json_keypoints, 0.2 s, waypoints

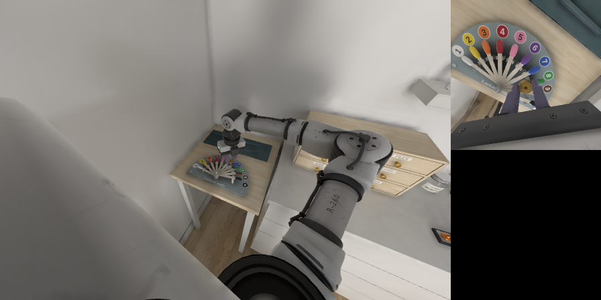R 639 295 891, 0 1 -100, 83 -55 0, 26. Camera 238 47 1417, 59 41 -70, 57 -82 0
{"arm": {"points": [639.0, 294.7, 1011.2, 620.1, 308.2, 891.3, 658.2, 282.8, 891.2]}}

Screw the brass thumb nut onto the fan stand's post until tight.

{"arm": {"points": [600.2, 311.7, 1013.0, 591.0, 316.6, 893.0, 608.9, 307.7, 893.0]}}
